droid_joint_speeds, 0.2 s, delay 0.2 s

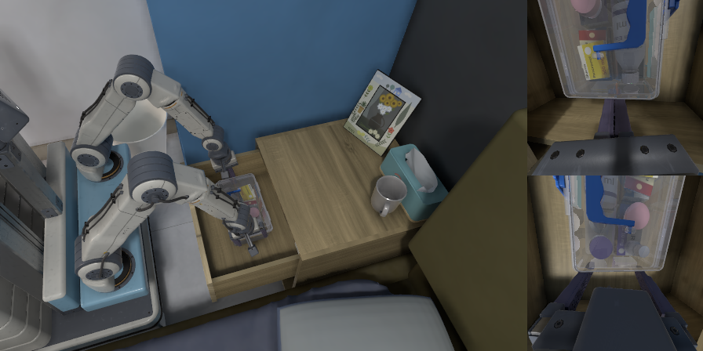R joints 1 30 122 28 18 -116, 693 -157 79, 21 14 -97, 98 -2 21, 77. L joints -15 30 119 -2 18 108, 691 80 81, 21 -4 -98, -98 -2 -20, 0. Torso joints 179. Camera 551 -664 1185, 19 54 -82, 96 -29 2

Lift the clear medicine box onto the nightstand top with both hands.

[0.07, -0.09, -0.02, -0.13, 0.11, 0.07, 0.04, -0.08, -0.08, -0.04, -0.04, 0.12, 0.11, 0.94, 0.001]
